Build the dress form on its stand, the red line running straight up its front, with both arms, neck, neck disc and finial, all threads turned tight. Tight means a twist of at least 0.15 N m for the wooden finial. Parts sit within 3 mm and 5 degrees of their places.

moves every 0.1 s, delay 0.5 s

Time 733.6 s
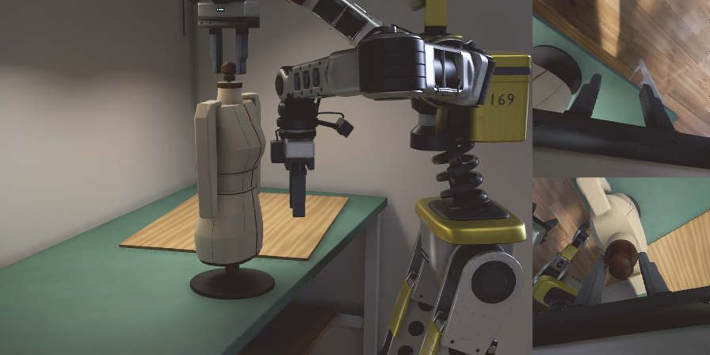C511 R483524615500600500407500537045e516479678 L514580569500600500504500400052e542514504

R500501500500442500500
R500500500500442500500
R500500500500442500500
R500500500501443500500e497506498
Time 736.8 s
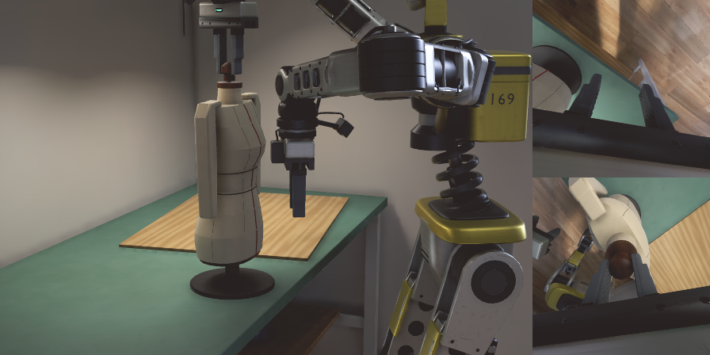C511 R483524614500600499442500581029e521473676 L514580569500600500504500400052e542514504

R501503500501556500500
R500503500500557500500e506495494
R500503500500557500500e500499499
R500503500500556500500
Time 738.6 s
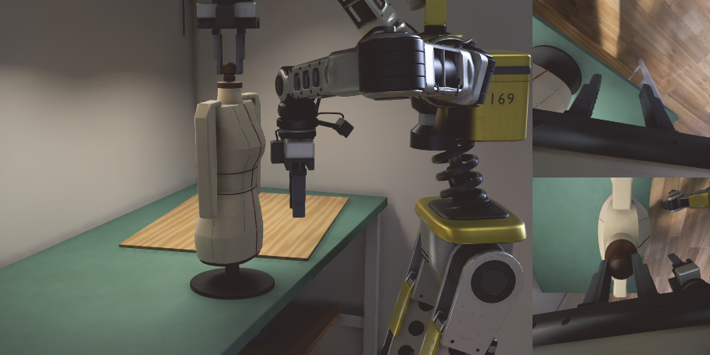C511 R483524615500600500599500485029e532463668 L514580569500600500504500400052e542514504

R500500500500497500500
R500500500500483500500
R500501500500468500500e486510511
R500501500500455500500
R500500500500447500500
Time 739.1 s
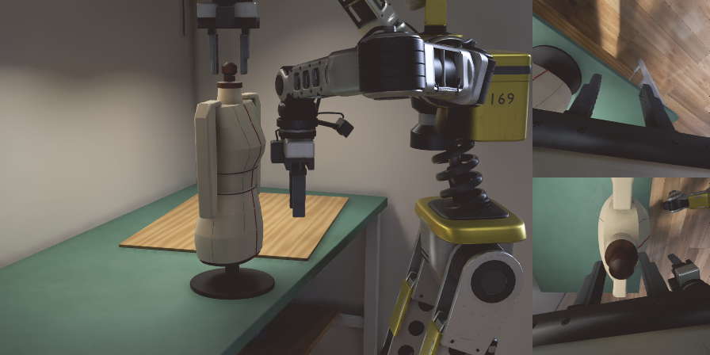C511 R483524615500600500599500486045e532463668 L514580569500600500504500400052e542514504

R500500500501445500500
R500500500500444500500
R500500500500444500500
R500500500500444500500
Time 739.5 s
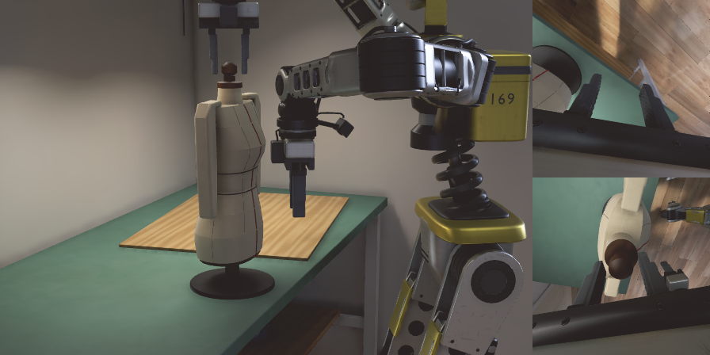C511 R483524615500600500598500520045e527467672 L514580569500600500504500400052e542514504

R500500499500444500500
R500500500500444500500e495505503
R500500500500444500500
R500500500500444500500
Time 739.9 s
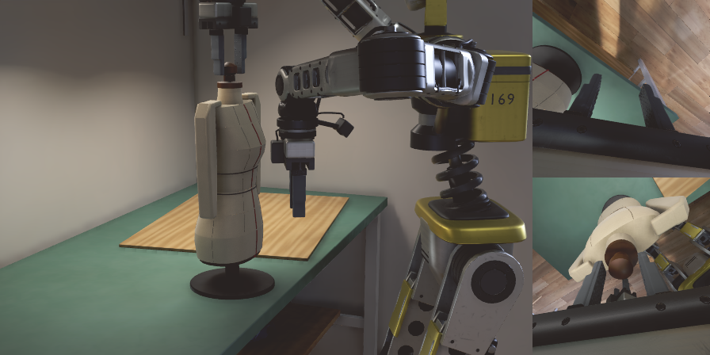C511 R483524615500600500550500586045e522472676 L514580569500600500504500400052e542514504

R500501500500445500500
R500500500500445500500
R500500500500444500500e494508501
R500500500500444500500
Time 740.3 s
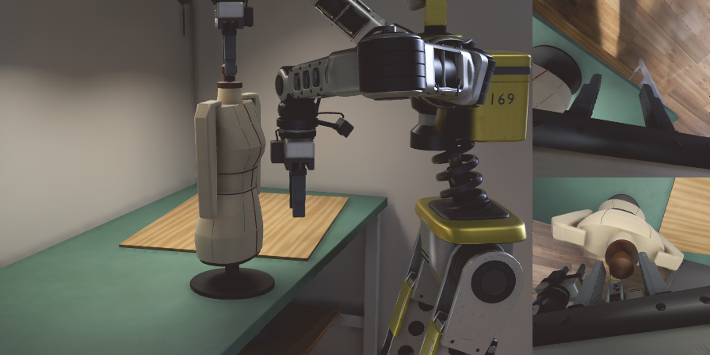C511 R483524614500600500478500598045e519475677 L514580569500600500504500400052e542514504

R500500500500444500500
R500501500500444500500
R500500500500444500500
R500500500500444500500e496507499
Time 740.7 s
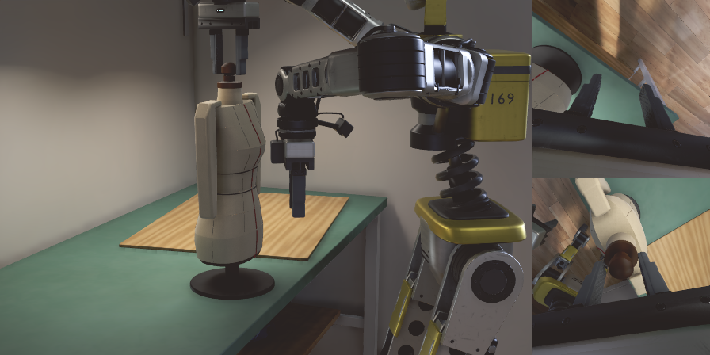C511 R483524614500600500408500539045e515480678 L514580569500600500504500400052e542514504

R500500500501444500500
R500500500501444500500
R500500500500444499500
R500500500500446499500e498504500
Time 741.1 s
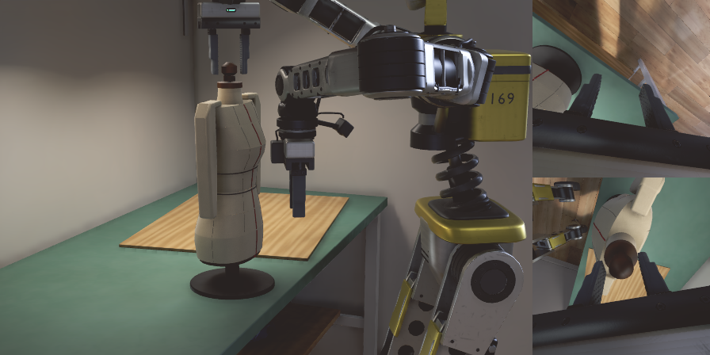C511 R483524615500600500410500456045e512485679 L514580569500600500504500400052e542514504

R500500500500453500500
R501500500500463500460
R500501500500480500460
R499500500500494500460
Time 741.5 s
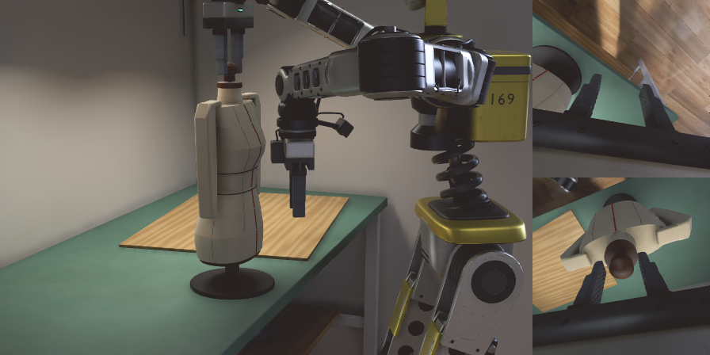C511 R483524615500600500464500407045e511487679 L514580569500600500504500400052e542514504

R500500500500500500490
R500500500500504500490
R500501500500517501490
R500502500500532501500e503493501
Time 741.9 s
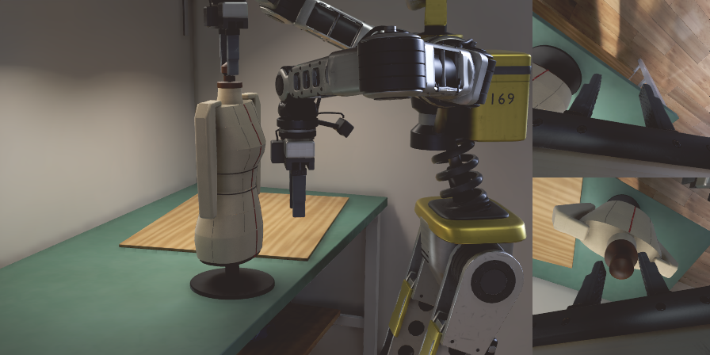C511 R483524615500600500536500407030e510490678 L514580569500600500504500400052e542514504

R499502500500545500500
R499502500500553500500
R500502500500557500500
R500502500500557500500
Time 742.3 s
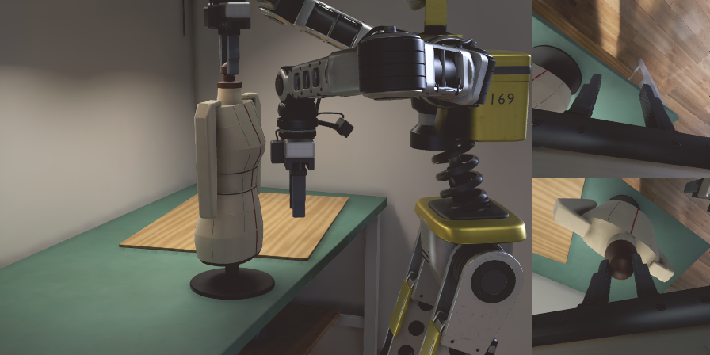C511 R483524615500600500533500406029e510489678 L514580569500600500504500400052e542514504

R500503500500557500500e506489500
R500503501500557500500
R500503501500557500500
R500503501501557500500
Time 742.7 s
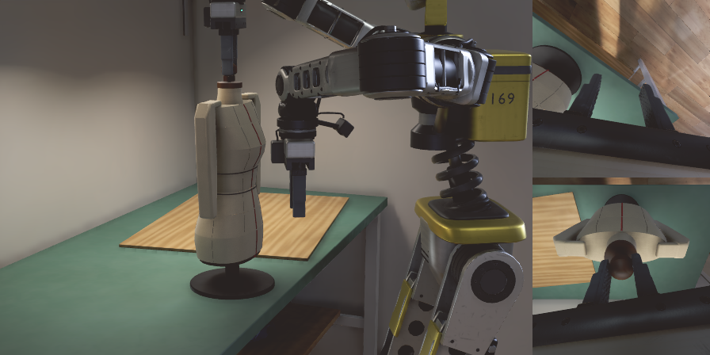C511 R483524614500600500464500407029e512486679 L514580569500600500504500400052e542514504

R500503500501557500500e508489497
R500503501500557500500
R500503501500557500500
R500503501501557499500
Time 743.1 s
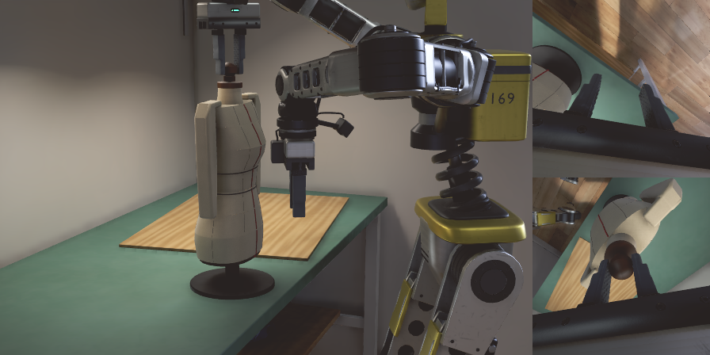C511 R483524614500600499406500466029e514482679 L514580569500600500504500400052e542514504

R500503500501557499500e510488495
R501503500501557500500
R501503500500557500500
R501503500500557500500
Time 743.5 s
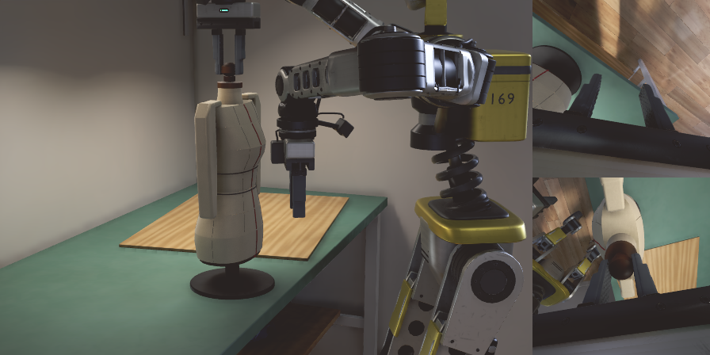C511 R483524614500600499413500549029e517477678 L514580569500600500504500400052e542514504

R501503500500557500500
R501503500500557499500e512489491
R501503500500557499500
R501503499501557500500
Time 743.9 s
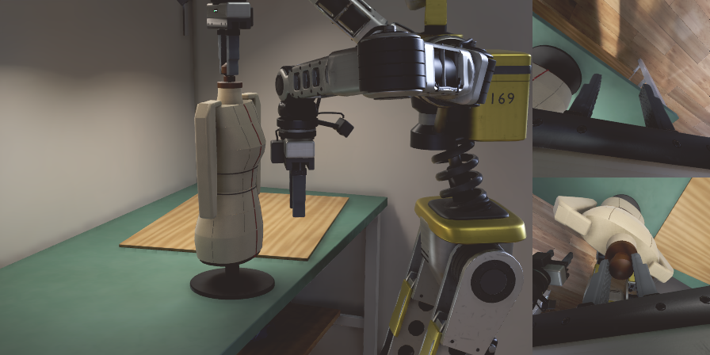C511 R483524614500600500481500598029e522472676 L514580569500600500504500400052e542514504

R501503499501556500500
R500503500500555500500e505496495
R500503500500548500500
R500503500500537499500
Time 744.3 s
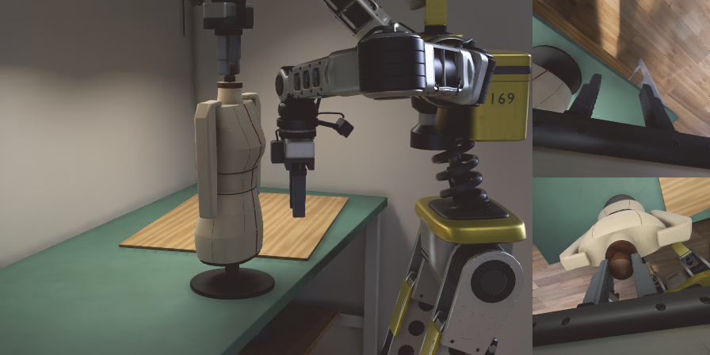C511 R483524615500600499562501578029e527467673 L514580569500600500504500400052e542514504

R500503499500520500500
R500503499500507500500
hold
hold
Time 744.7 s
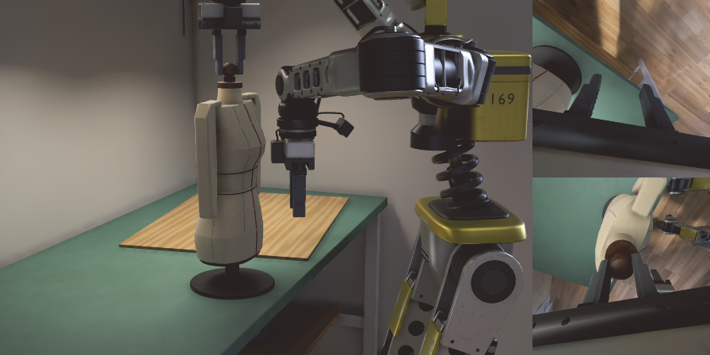C511 R483524615499600500600501507029e530465670 L514580569500600500504500400052e542514504

R500500500
hold
hold
hold
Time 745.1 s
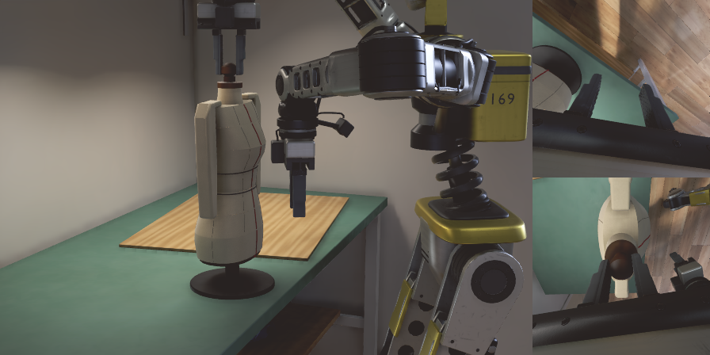C511 R483524615500600500598500481029e531464669 L514580569500600500504500400052e542514504

R500500500500500500516
hold
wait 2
R500500500500498500500
R500501499500486500500
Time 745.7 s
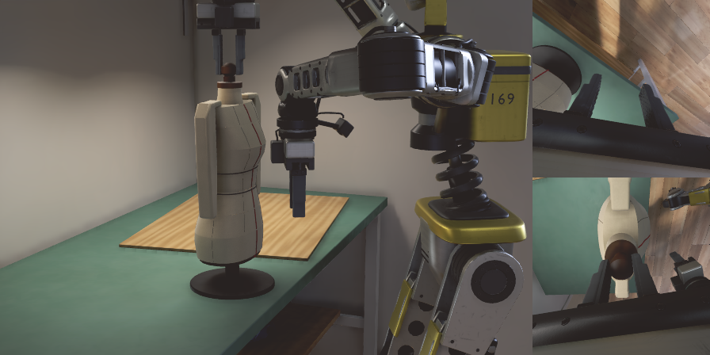C511 R483524615500600500598500481034e531464669 L514580569500600500504500400052e542514504

R500501499500471500500
R500500500500457500500
R500500500500448500500
R500500500500444500500
R500500500500443500500
